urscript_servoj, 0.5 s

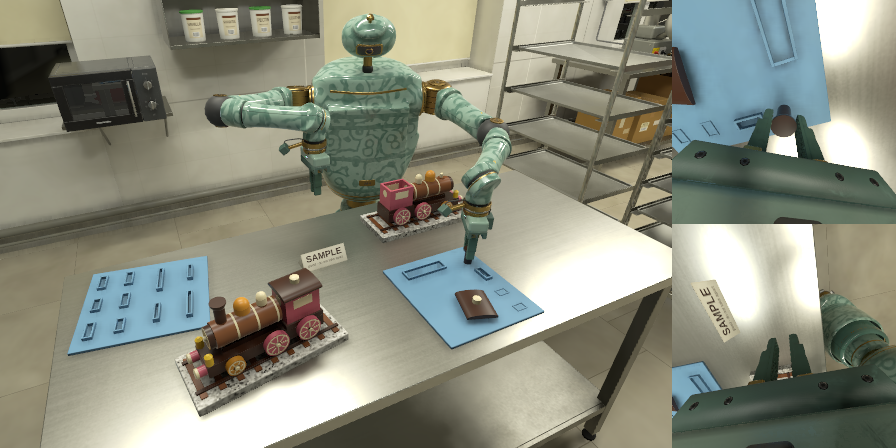R joints 113 48 -95 120 -117 109 107, 435 -193 149, 0 -1 -100, -94 -34 0, 16. L joints 94 23 -87 55 117 -104 -35, 648 209 49, 1 0 -100, -99 17 -1, 31. Torso joints 255. Base. Camera 1574 -209 719, -85 6 -52, 7 100 -1
servoj([1.9738, 0.8440, -1.6603, 2.0993, -2.0358, 1.8985, 1.8611]) # right
rq_move(217) # right
servoj([1.6486, 0.4022, -1.5234, 0.9643, 2.0441, -1.8178, -0.6056]) # left
rq_move(184) # left
set_torso([0.255])
set_base([0.000, 0.000, 0.0000])

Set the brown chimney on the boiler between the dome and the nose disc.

servoj([1.7524, 0.5168, -1.5283, 1.2155, 2.1721, -1.9443, -0.4076]) # left
rq_move(192) # left
set_base([0.000, 0.000, -0.0001])
